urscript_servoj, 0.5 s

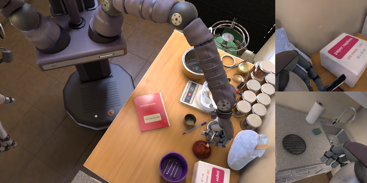R joints -17 3 3 107 -40 46 36, 578 -194 1257, 0 0 -100, 100 0 0, 114, tips 15 -24 137, 21 109 141, 4 109 141, -13 110 136, -28 111 118. L joints 32 54 4 64 18 22 -10, 708 489 855, 16 -47 -87, -85 -51 12, 0, tips 17 -31 122, 17 -49 123, 7 -37 69, -9 -35 60, -23 -34 54. Torso joints 587. Camera 851 97 1833, -43 12 -89, 25 97 1
servoj([-0.3008, 0.0482, 0.0515, 1.8653, -0.7059, 0.8031, 0.6252]) # right
rq_move(0) # right
set_thumb([0.015, -0.024, 0.137]) # right
set_index([0.021, 0.109, 0.141]) # right
set_middle([0.004, 0.109, 0.141]) # right
set_ring([-0.013, 0.110, 0.136]) # right
set_little([-0.028, 0.111, 0.118]) # right
servoj([0.5609, 0.9390, 0.0635, 1.1254, 0.3076, 0.3761, -0.1831]) # left
rq_move(255) # left
set_thumb([0.017, -0.031, 0.122]) # left
set_index([0.017, -0.049, 0.123]) # left
set_middle([0.007, -0.037, 0.069]) # left
set_ring([-0.009, -0.035, 0.060]) # left
set_little([-0.023, -0.034, 0.054]) # left
set_torso([0.587])

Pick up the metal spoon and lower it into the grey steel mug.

servoj([0.5619, 0.9392, 0.0644, 1.1249, 0.3081, 0.3768, -0.1834]) # left
rq_move(228) # left
set_thumb([0.015, -0.019, 0.123]) # left
set_index([0.015, -0.063, 0.123]) # left
set_middle([0.007, -0.037, 0.072]) # left
set_ring([-0.009, -0.034, 0.064]) # left
set_little([-0.023, -0.033, 0.057]) # left
